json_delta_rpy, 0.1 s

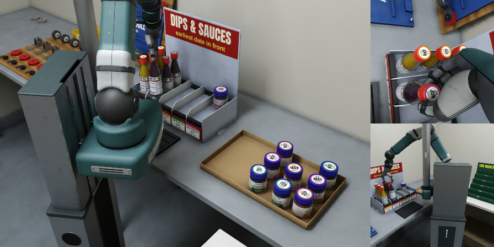R 42 508 264, 10 -37 -92, -13 91 -38, 22, tips 14 28 123, 24 66 125, 6 65 124. Base. Camera 390 -868 963, -14 80 -58, 99 15 -3

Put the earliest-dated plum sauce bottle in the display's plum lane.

{"arm": {"position": {"x": 1.7, "y": 2.4, "z": -6.9}, "rotation": {"roll": 0.3, "pitch": 0.4, "yaw": -0.4}, "grip": 0.07}}
